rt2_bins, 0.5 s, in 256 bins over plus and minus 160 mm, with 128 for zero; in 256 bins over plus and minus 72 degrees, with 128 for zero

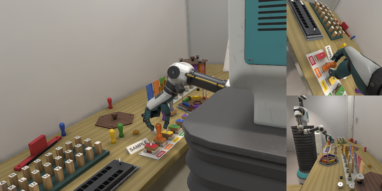R 460 -288 83, 0 -1 -100, 85 53 0, 32, tips 15 23 125, 23 70 125, 6 71 126, -10 40 66, -22 39 59. Base. Camera -100 547 546, 56 -76 -32, -82 -56 -10

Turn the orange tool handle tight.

0 128 128 128 128 128 233 169 128 128 128 128 128 128 128 128 128 128 128 128 128 128 128 128 128 128
